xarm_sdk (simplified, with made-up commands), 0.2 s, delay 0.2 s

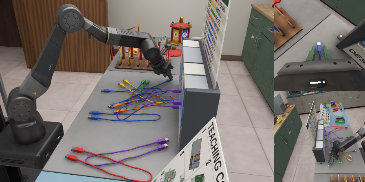R 691 334 36, 39 48 -78, 78 -63 0, 27. Base. Camera 699 -855 591, -13 87 -48, 99 14 0
arm.set_servo_cartesian([691.2, 333.6, 36.1, 179.9, -38.4, 50.9])
arm.set_gripper_position(206)
base.move(0.0, 0.0, 0.0)

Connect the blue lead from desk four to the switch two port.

arm.set_servo_cartesian([693.5, 337.4, 15.6, 179.9, -38.4, 50.5])
arm.set_gripper_position(0)
